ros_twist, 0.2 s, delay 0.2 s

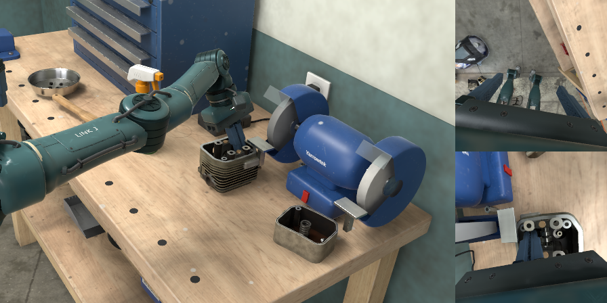R 599 -532 83, -6 -39 -92, -77 61 -21, 2. L 416 -8 227, 0 0 -100, 0 -100 0, 110. Camera -474 -622 725, 85 9 -52, 15 -99 7

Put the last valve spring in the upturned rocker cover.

right_twist: {linear: {x: -0.007, y: 0.005, z: 0.014}, angular: {x: 0.00, y: 0.10, z: 0.14}}
right_gripper: {position: 0.000}
left_twist: {linear: {x: 0.000, y: 0.000, z: 0.000}, angular: {x: 0.00, y: 0.00, z: 0.00}}
left_gripper: {position: 0.110}
